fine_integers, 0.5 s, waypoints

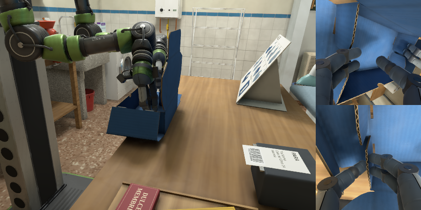R 538 -175 930, 22 -13 -97, -1 99 -14, 1, tips 0 -9 146, 12 9 147, -12 9 146. L 512 25 950, 16 -60 -79, 19 -76 62, 24, tips 0 21 145, 12 -19 147, -12 -21 147. Base. Camera 715 -779 1206, -23 90 -37, 97 25 3
53836,-17474,92998,-350,29109,-2013,117,0,-928,14553,1151,909,14687,-1151,888,14559,51162,2538,95036,24587,3102,1121,2395,0,2108,14547,1151,-1935,14668,-1151,-2058,14656,0,0,0

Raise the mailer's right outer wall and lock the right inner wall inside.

54015,-17435,92974,-364,29123,-2029,1609,0,-1702,14545,1152,1680,14683,-1151,1569,14659,51005,2520,94609,24554,3119,1057,3042,0,2094,14466,1152,-2474,14828,-1151,-2825,14792,-10,50,6
